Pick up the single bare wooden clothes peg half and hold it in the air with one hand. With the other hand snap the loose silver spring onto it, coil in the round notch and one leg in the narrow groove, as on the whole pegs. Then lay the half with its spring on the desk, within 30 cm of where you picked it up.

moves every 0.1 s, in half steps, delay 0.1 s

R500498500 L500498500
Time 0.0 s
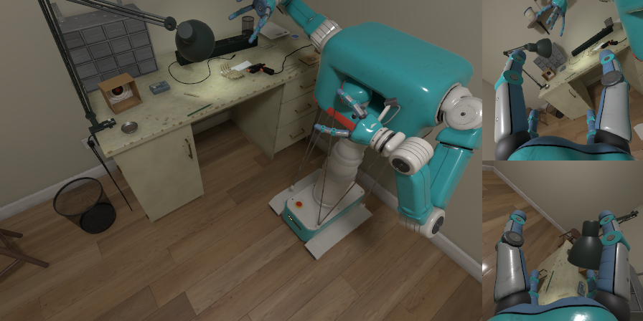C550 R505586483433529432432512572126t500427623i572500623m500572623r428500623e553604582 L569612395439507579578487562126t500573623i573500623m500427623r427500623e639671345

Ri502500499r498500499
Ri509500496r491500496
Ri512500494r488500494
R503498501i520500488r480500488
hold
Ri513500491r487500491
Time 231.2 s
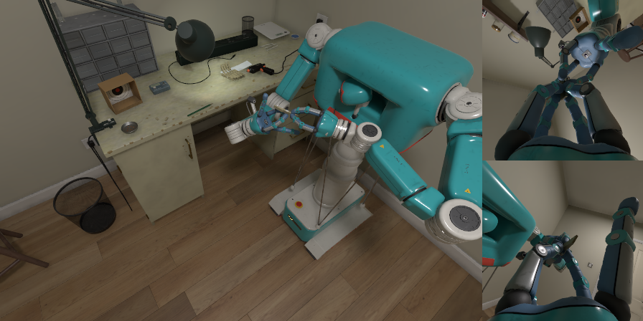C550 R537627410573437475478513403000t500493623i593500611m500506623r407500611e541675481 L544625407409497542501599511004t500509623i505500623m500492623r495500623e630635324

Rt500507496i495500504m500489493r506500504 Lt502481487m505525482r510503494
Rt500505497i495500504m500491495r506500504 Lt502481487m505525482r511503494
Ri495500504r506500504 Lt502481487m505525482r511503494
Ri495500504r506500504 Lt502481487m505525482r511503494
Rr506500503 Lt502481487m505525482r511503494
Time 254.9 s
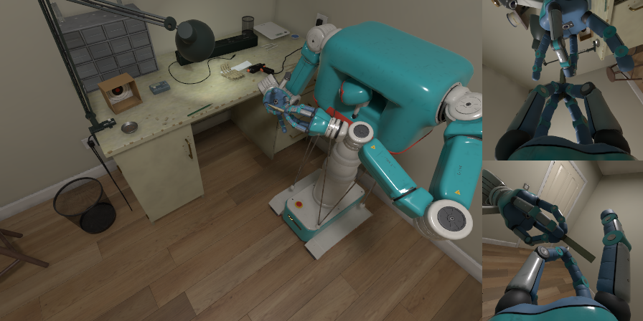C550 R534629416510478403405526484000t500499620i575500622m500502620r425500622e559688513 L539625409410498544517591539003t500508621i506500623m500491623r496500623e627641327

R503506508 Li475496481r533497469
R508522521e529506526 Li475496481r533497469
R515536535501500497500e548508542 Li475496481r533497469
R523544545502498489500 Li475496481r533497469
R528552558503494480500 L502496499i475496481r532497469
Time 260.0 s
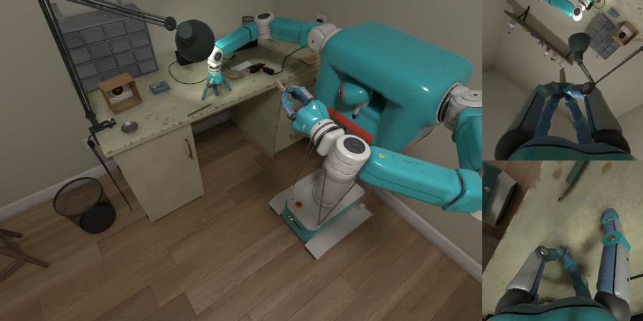C550 R470691524500600500449500586000t500499621i576500622m500501621r425500622e529625566 L531591384454496589486599497003t500508622i506500623m500491623r496500623e626600321

Lt501476482i475495481m501539456r531496472
Lt501476482i475495481m501539456r531496472
Rt500503499m500489493 Lt501476482i475495481m501539456r531496472
R502496499t500499500m500499500 Lt501476482i475495481m501539456r531496472
Rt500498500m500501500 Lt501476482i475495481m501539456r531496472
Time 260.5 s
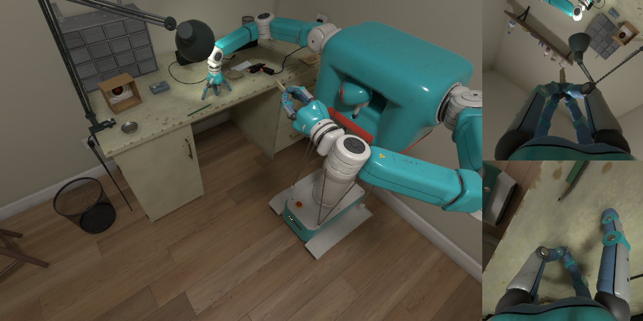C550 R470691524500600500449500586000t500499621i576500622m500502621r425500622e529625566 L531591384454496589486599497003t500508622i506500623m500491623r496500623e626600321

Rt500497500m500503500 Lt501476482i475495481m501539456r531496472
Rt500497499m500504499 Lt501476482i475495481m501539455r531496472
Rt500492500i506500497m500508500r494500497 Lt501476482i475495481m501539455r531496472
Rt500491501i511500494m500509501r488500493 Lt501476482i475495481m501539456r531496473
Rt500493502i512500493m500507502 Lt501476482i475495481m501539456r531496473
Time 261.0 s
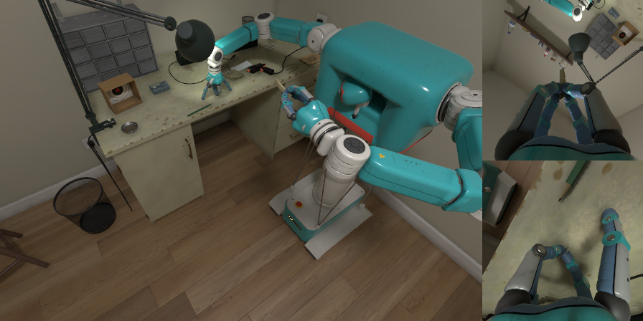C550 R470691524500600500449500586001t500492621i578500621m500507621r422500621e529625566 L531591384454496589486599497003t500508622i506500623m500491623r496500623e626600321

Rt500496502i510500493r489500493 Lt501476482i475495481m501539456r531496473
Rt500497502i508500494m500502502r489500492 Lt501476482i475495481m501539456r531496473
R501498502t500497502i508500494r491500493 Lt501476482i475495481m501539456r530496473
Rt500496502i507500494m500502501 Lt501476482i475495481m501539455r530496473
Rr496500497 Lt501476482i475495481m501539455r530496473
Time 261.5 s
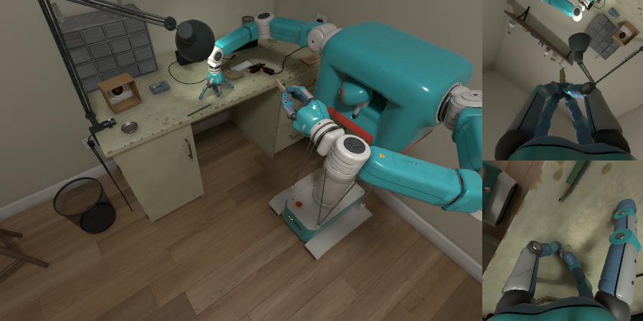C550 R470691524500600500449500586011t500488623i591500613m500512623r407500612e529625566 L531591384454496589486599497003t500508622i506500623m500491623r496500623e626600321

Lt501476482i475495481m501539455r530496473
Ri503500497 Lt501476482i475495481m501539455r530496473
Rt500496501i503500497m500502500 Lt501476482i475495481m501539455r530496473
Lt501476482i475495481m501539455r530496473
Lt501476482i475495481m501539455r530495473
Rm500500501 Lt501476482i475495481m502539455r530495473
R504498499t500499501m500499500 Lt501476482i475495481m502539455r530495473
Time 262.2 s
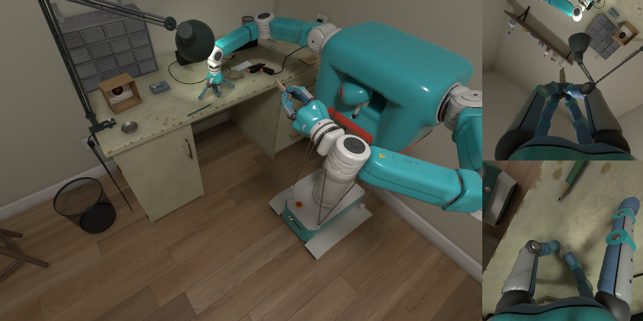C550 R470691524500600500449500586015t500486623i593500612m500514623r404500608e529625566 L531591384454496589486599497003t500508622i506500623m500491623r496500623e626600321

R505496496t500505498i502500498m500491496r501500501 Lt501476482i474495481m502539455r530495474
R505496492t500511494i499500500m500484491r504500504 Lt501476482i474495481m502539455r530495474
R507494489t500500501i503500497m500501500r501500500 Lt501476482i474495481m502539455r530495474
R507492491t500496502i506500494m500506503r499500499 Lt501476482i474496481m502539455r530495474
R507492491 Lt501476482i474496481m502539455r530495474
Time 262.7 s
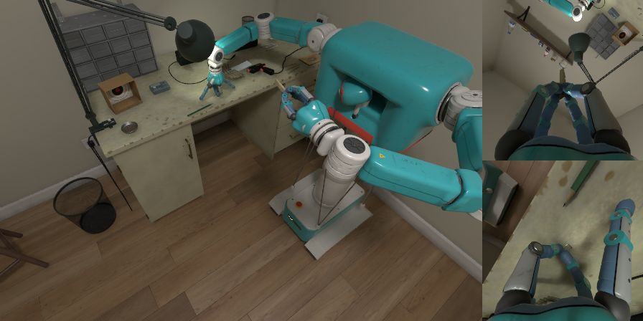C550 R471690522500600500449500586007t500489622i591500613m500509621r406500610e529624566 L531591384454496589486599497003t500508622i506500623m500491623r496500623e626600321

R506488493 Lt501476482i474496481m502539455r530495474
R505482496 Lt501476482i474496481m502539455r530495474
R501476502i503500497 Lt501476482i474496481m502539455r530495474
R496472508i503500497 Lt501476482i474496481m502539455r530495474
R495476508 Lt501476482i474496481m502539455r530495474
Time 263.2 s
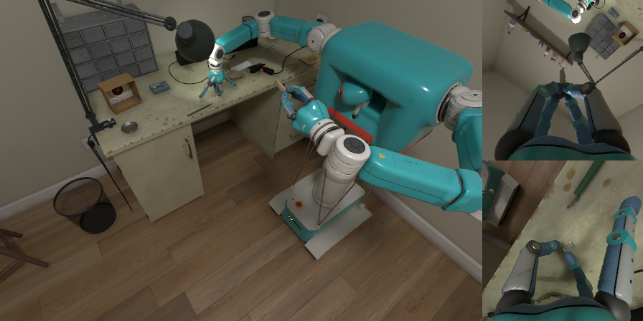C550 R472685522500600500449500586014t500486623i593500611m500513623r403500608e529622566 L531591384454496589486599497003t500508622i506500623m500491623r496500623e626600321

R496484508 Lt501476482i474496481m502540455r530495474
Lt501476482i474496480m502540454r530495474
Lt501476482i474496480m502540454r530495474
Lt501476482i474496480m502540454r530495474
Lt501476482i474496481m502540455r530495475
Lt501476482i474496481m502540455r530495475
Rt500497501m500503501 Lt501476482i474496480m502540454r530495474
Rt500483505m500517505 Lt501476482i474496480m502540454r530495474
Rt500463505m500538505 Lt501476482i474496480m502540454r530495474
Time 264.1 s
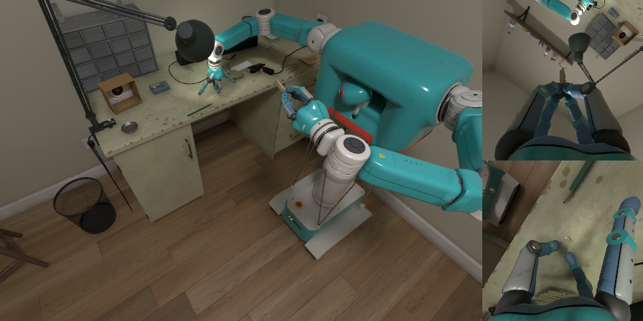C550 R471683523500600500449500586017t500485624i593500611m500515623r403500608e529621566 L531591384454496589486599497003t500508622i506500623m500491623r495500623e626600321

Rt500454502i502500498m500551501 Lt501476482i474496480m502540454r529495474
Rt500458496m500546496 Lt501476482i474496480m502540454r529495475
Rt500473494 Lt501476482i474496480m502540454r529495475
Rt500486495i502500498 Lt501476482i474496480m502540454r529495475
Ri502500498 Lt501476482i474496480m502540454r529495475
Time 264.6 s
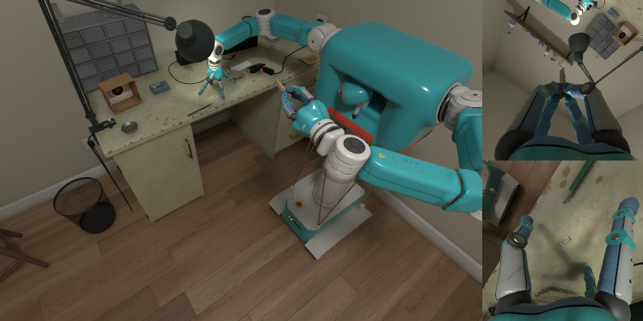C550 R471683523500600500449500586122t500433625i592500612m500568625r403500608e529621566 L531591384454496589486599497003t500508622i506500623m500491623r496500623e626600321

Ri502500498 Lt500477482m500539454
Rt500506500i505500496m500496499 Lt501476482i474496480m502540454r529495475
Rt500515500m500488499 Lt501476482i474496480m502540454r529495475
R501498502500502500500 Lt501476482i474496480m502540454r529495475
R501500502t500510500m500490500 Lt501476482i474496480m502540454r529495475
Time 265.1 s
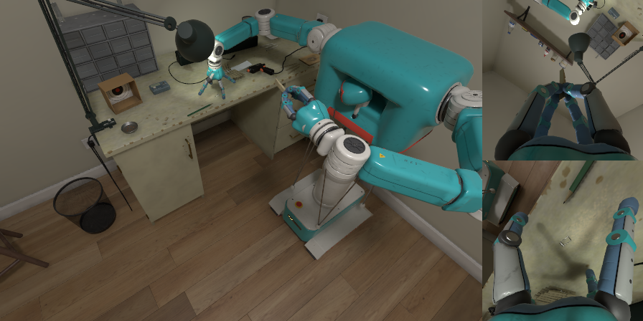C550 R471683523500600500449500586121t500433623i593500611m500567624r403500608e529621566 L531591384454496589486599497003t500508622i506500623m500491623r495500623e626600321

Rt500506500m500489500 Lt501476482i474496480m502540454r529495475
R503500501m500488500 Lt501476482i474496480m502540454r529495475
R503500503500502500500t500504500m500489500 Lt501476482i474496481m502540454r529495476
R501500504t500505500m500489500 Lt501476482i474496480m502540454r529495476
R501500502t500507500m500488496 Lt501476482i474496480m502540454r529495476
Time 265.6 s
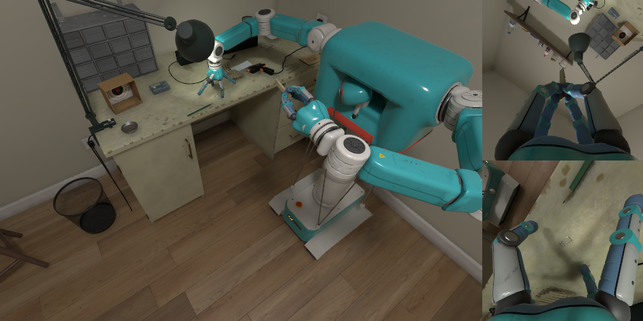C550 R471684523500600500451500587090t500446623i596500609m500549623r403500608e529621566 L531591384454496589486599497003t500508622i506500623m500491623r495500623e626600321

Rt500508500m500488494 Lt501476482i474496480m502540454r529495476
R501500502500502500500t500508500m500488490 Lt501476482i474496480m502540454r529495476
R501500502t500508498m500488491 Lt501476482i474496480m502540454r529495476
R503500501t500507496m500489494 Lt501476482i474496480m502540454r529495476
R503500501500502500500t500509493m500489497 Lt501476482i474496480m502540454r529495476
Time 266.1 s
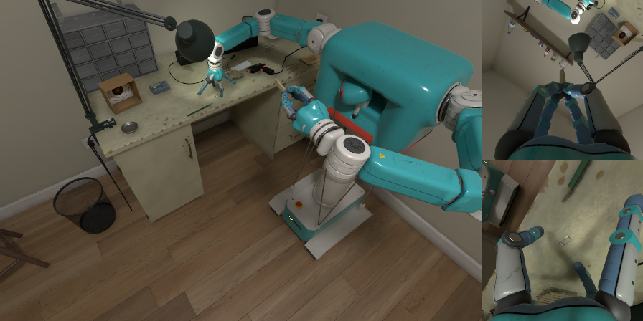C550 R471685523500600500451500587063t500457623i596500609m500533614r403500608e529621566 L531591384454496589486599497003t500508622i506500623m500491623r495500623e626600321

Rt500511490m500491499 Lt501476482i474496480m502540454r529495476
R501500502t500512491m500494499 Lt501476482i474496480m502540454r529495476
R501500502t500509494m500494499 Lt501476482i474496480m502540454r529495476
R501500502501502502500t500506498 Lt501476482i474496480m502540454r529495476
R503500501t500505500m500497500 Lt501476482i474496480m502540454r529495476
